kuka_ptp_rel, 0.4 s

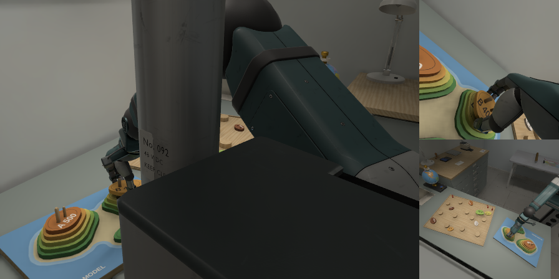R joints -78 52 79 12 -9, 201 685 73, 10 0 -100, 9 100 1, 54, tips 15 11 124, 21 81 125, 4 80 125. Torso joints 598. Base. Camera -201 9 541, 66 64 -40, 71 -71 3

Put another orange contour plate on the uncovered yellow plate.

PTP_REL {A1 0.05, A2 0.41, A3 0.08, A4 -0.50, A5 -0.04}
GRIP(39.5)
SET_thumb({thumb_x 0.9, thumb_y -5.8, thumb_z 1.9})
SET_index({index_x -0.1, index_y 4.2, index_z 1.1})
SET_middle({middle_x 0.8, middle_y 1.5, middle_z 0.3})
